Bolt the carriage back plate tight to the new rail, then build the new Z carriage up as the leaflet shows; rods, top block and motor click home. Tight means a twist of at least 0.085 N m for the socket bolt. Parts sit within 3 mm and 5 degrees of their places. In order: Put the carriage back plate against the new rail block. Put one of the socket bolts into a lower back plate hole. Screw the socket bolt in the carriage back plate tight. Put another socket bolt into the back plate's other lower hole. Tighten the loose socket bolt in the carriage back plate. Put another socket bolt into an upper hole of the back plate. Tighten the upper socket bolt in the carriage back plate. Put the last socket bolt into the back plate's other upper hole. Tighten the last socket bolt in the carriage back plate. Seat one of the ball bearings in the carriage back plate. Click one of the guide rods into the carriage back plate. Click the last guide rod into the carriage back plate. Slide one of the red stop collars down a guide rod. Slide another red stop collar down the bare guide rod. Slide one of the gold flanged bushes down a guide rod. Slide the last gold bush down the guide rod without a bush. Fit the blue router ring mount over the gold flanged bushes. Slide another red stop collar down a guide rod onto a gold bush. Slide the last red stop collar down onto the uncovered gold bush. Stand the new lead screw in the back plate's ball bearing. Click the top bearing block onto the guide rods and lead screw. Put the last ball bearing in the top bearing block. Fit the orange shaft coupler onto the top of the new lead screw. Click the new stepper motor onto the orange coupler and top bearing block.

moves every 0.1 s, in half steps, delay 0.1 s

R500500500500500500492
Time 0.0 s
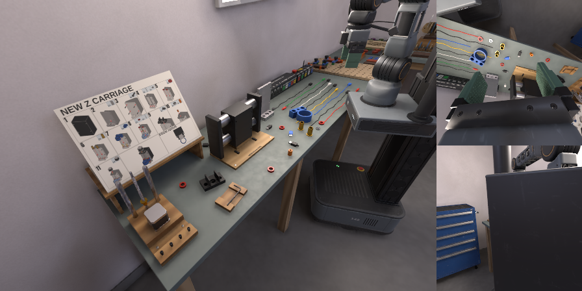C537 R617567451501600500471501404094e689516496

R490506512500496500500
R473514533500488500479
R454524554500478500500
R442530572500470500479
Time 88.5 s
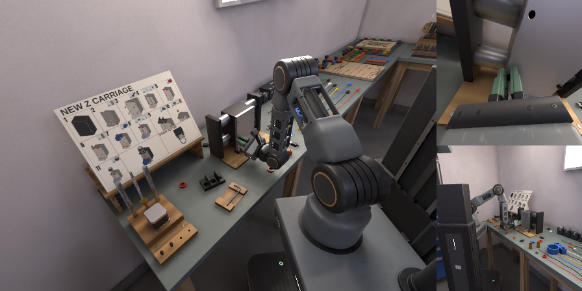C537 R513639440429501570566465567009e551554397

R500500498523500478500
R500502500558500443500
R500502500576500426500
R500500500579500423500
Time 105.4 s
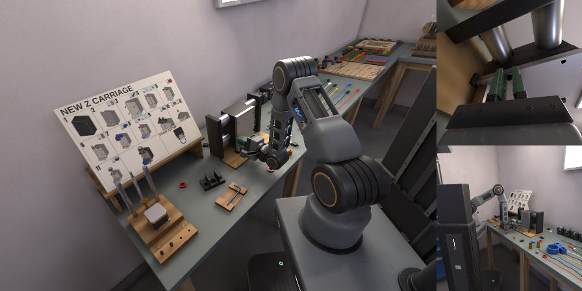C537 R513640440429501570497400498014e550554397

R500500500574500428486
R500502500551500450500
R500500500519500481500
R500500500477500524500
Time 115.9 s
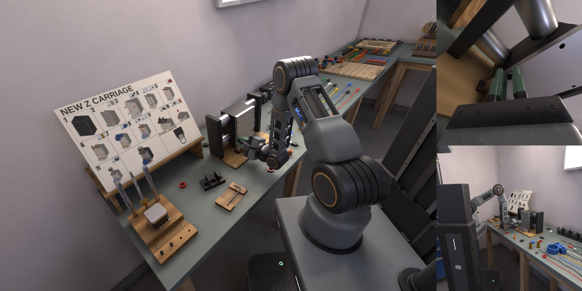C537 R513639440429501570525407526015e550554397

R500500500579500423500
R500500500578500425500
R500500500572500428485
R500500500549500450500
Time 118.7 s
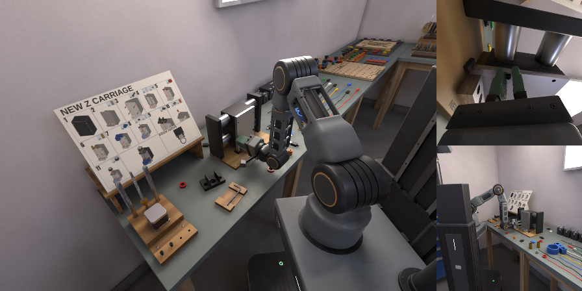C537 R513639440429501570470409471014e550554397

R500500500525500476500
R498496498509500493500
hold
hold
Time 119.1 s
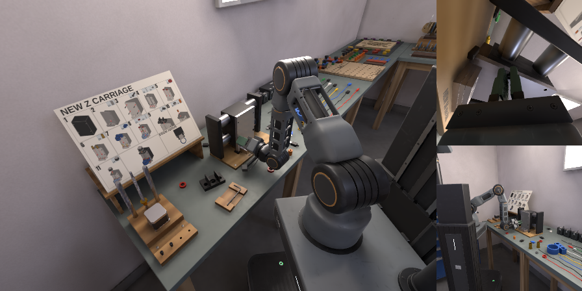C537 R513640440429501571455422456008e550555397

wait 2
R500496498476500526500
R500496498451500550500
R498496498439498562500
R498498498437498562500
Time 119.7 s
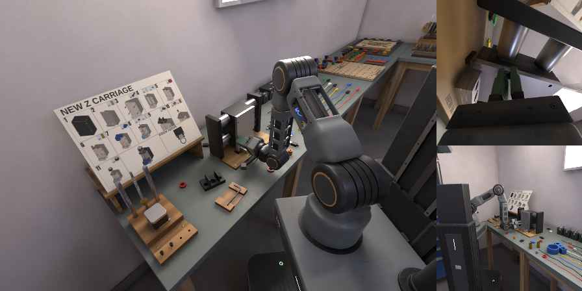C537 R513640440430501571469410470009e550555397

R498498498437498562500
R500496500437500562500
R500498500439500562500
R500498500442500557500
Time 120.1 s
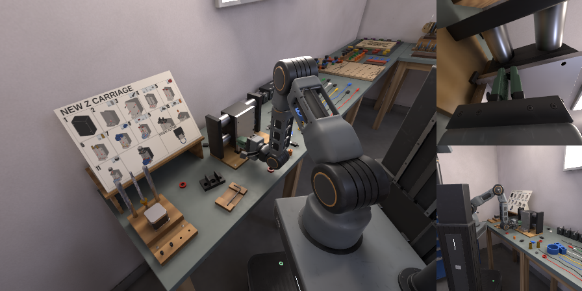C537 R513640440429501570518404520008e551555397

R500498500463500536500
R500500500486500514500
hold
R500500500
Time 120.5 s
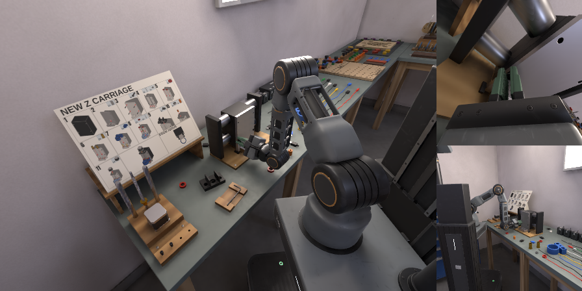C537 R513639440429501570538416539008e551555397

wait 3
R500502500
hold
hold
R500502500479502519500
R500502500458502541500
R500502500447500551500
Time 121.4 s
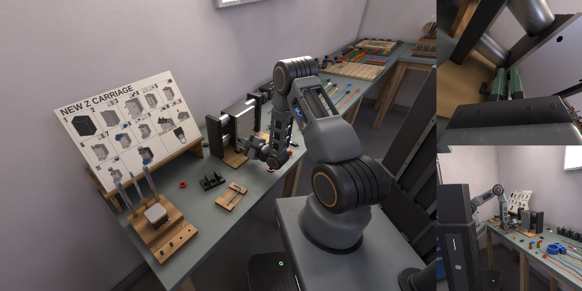C537 R513639440429500571546424546009e550555397

R500502500449498548500
R500502498468498529500
R500500498488500512500
hold
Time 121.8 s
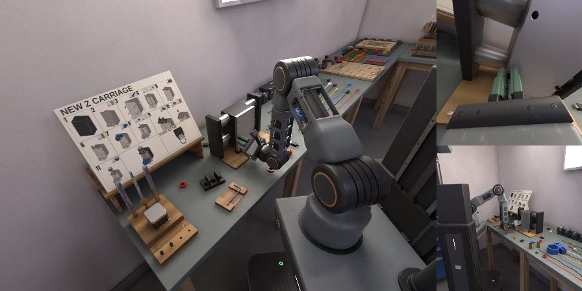C537 R513640440429500570562455564009e551555397

hold
R500500498484500515500
R498500498470500529510
R498500498472500527506
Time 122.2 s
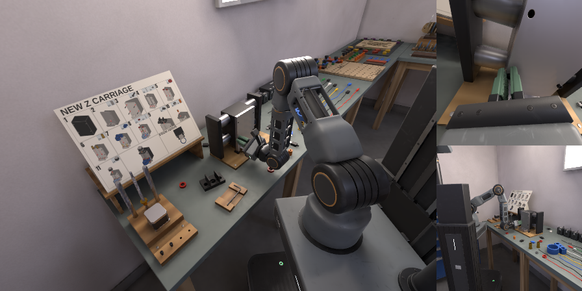C537 R513640440429501571566465567009e550555397

R498502498488500512500
R498502498525498476500
R500500500558498443500
R502498502574500428500
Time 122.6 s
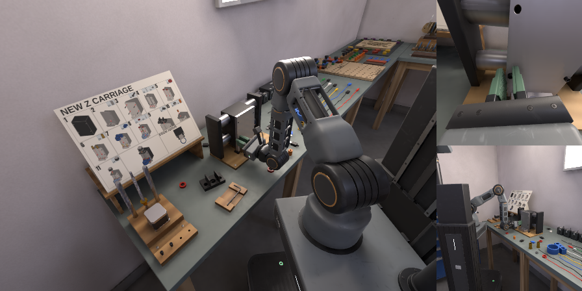C537 R513640440429501570564459565015e550555397

R500500500578500425500
R500500500579500423500
R500500500579500423500
R500500500579500423500
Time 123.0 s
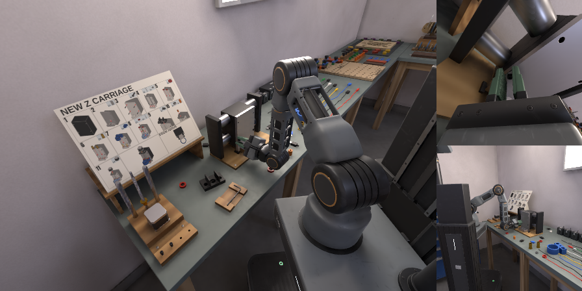C537 R513640440429501570524406526015e550555397

R500500500578500425500
R500500500578500425500
R500500500574500428485
R500500500551500450500
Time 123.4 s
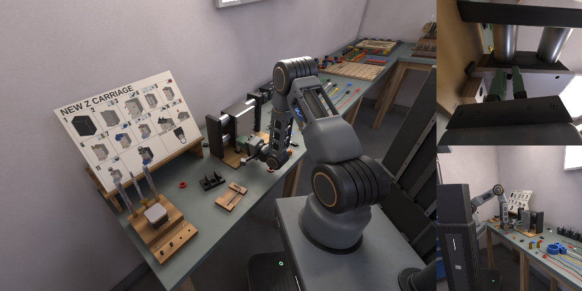C537 R513640440429500570477405477015e550555397

hold
R500498500484500517500
R500498500454500545500
R500498498440500558500
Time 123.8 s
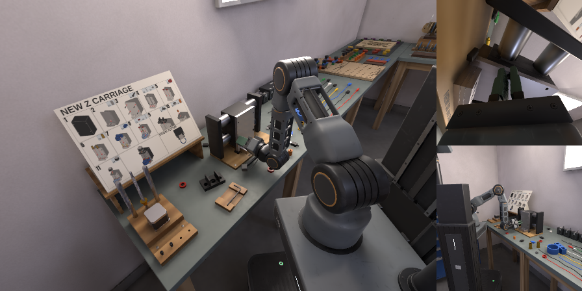C537 R513640440429501570465413465008e551555397

R500498498438500560500
R500498498438500560500
R500498500439500562500
R500500500439500562500
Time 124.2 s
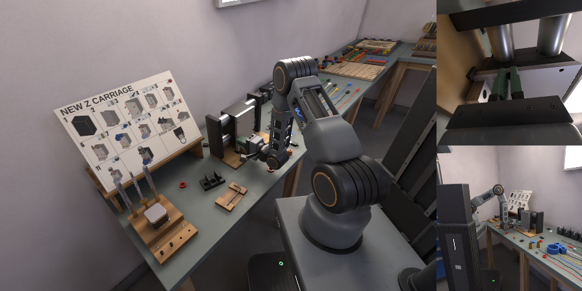C537 R513640440429501570502400503009e550555397

R500500500442500557500
R500500500463500536500
hold
R500500500496500503500
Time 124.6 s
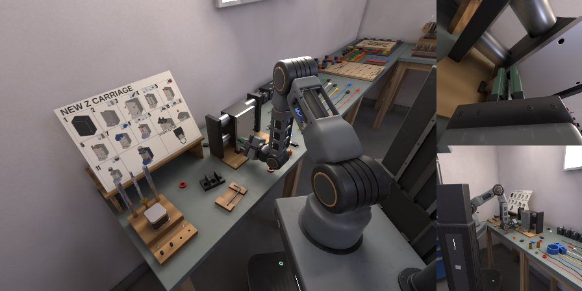C537 R513640440429500570538416539008e550555397

hold
hold
R500500500468500531500
R500500500440500558510
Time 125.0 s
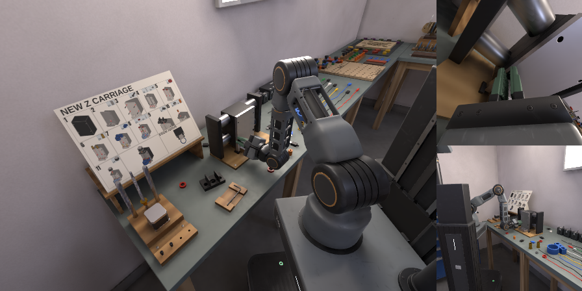C537 R513639440429500570545423546009e550555397

R500502500452500546508
hold
hold
R500498498
